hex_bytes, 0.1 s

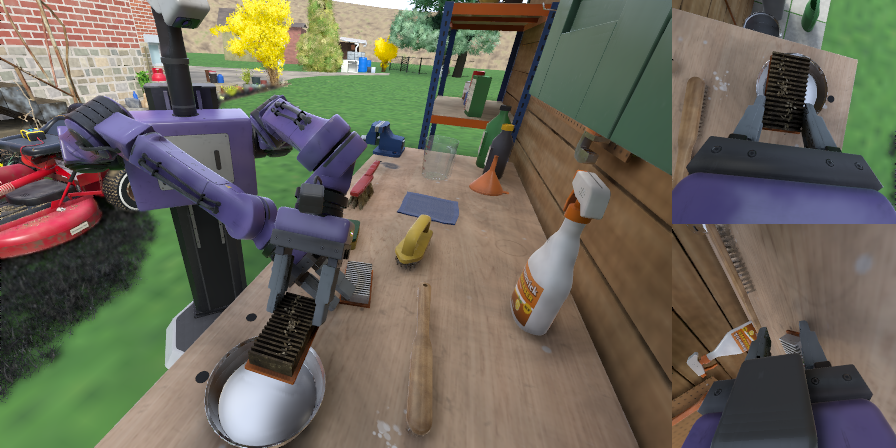R 23 378 396, 77 55 -32, -48 83 28, 43. L -35 288 278, -17 82 -54, -95 0 30, 51. Camera 1293, 2 50 86, 100 -5 0

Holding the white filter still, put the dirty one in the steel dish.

8008008008008008008887FD82B87B800800800814
